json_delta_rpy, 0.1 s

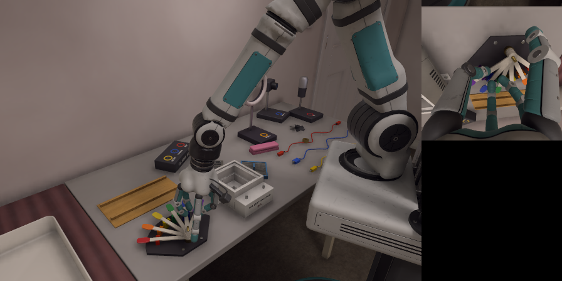R 456 208 64, 16 4 -99, 96 24 17, 21, tips 0 -17 146, 90 -29 145, 13 18 148, -10 14 146, -90 -29 145. Base. Camera 119 756 611, 41 -79 -46, -89 -46 0

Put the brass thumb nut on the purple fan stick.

{"arm": {"position": {"x": 0.1, "y": -0.6, "z": 14.7}, "rotation": {"roll": -0.6, "pitch": 2.8, "yaw": 0.0}, "thumb": {"thumb_x": 0.0, "thumb_y": -1.4, "thumb_z": 0.9}, "index": {"index_x": 1.5, "index_y": -0.2, "index_z": -1.1}, "little": {"little_x": -1.5, "little_y": -0.2, "little_z": -2.2}}}
